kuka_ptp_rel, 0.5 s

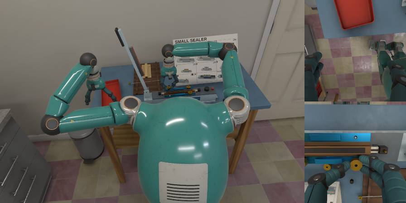R joints 137 36 -77 99 112 -89 -7, 402 65 94, -1 1 -100, -19 98 1, 16, tips 0 -17 145, 12 15 146, -12 16 146. L joints 127 147 -55 137 -45 115 -60, 183 404 173, 0 0 -100, 0 -100 0, 126, tips 0 75 145, 12 -74 147, -12 -74 147. Torso joints 355. Base. Camera -554 28 826, 74 11 -66, 8 -99 -8

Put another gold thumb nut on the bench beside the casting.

R: PTP_REL {A1 0.38, A2 0.80, A3 0.43, A4 -1.94, A5 0.63, A6 -1.40, A7 -1.83}
R: GRIP(1.2)
L: PTP_REL {A1 -0.03, A2 -0.06, A3 0.00, A4 0.02, A5 -0.01, A6 -0.04, A7 0.06}
